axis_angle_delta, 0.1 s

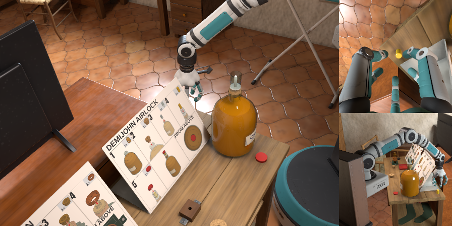R 726 -184 107, 6 -2 -100, 73 68 3, 66, tips 0 -41 147, 38 -12 146, 24 33 146, -24 33 146, -39 -13 146. Base. Camera 886 904 1033, -5 -73 -68, -98 16 -10

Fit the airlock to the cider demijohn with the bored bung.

position: 0.2 0.2 -0.4; rotation: 0.07 -0.70 0.71 0.6; gripper: 6.6; thumb: 0.0 0.0 0.0; index: 0.0 0.0 -0.1; middle: 0.0 0.0 -0.1; ring: 0.0 0.0 0.0; little: 0.1 0.1 0.0
base: 0.0 0.0 0.0
